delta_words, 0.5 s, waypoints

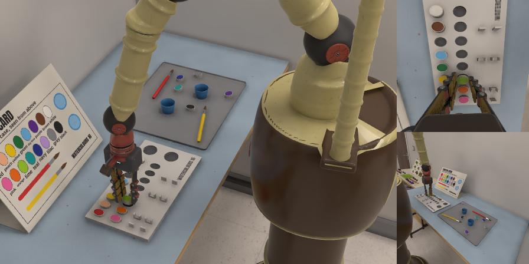R -192 1235 1167, 0 100 0, 91 0 -41, 30. Base. Camera 1284, 0 65 76, 100 -1 0

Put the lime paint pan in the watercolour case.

R down 13 tipaway 0 close 4 B500500500
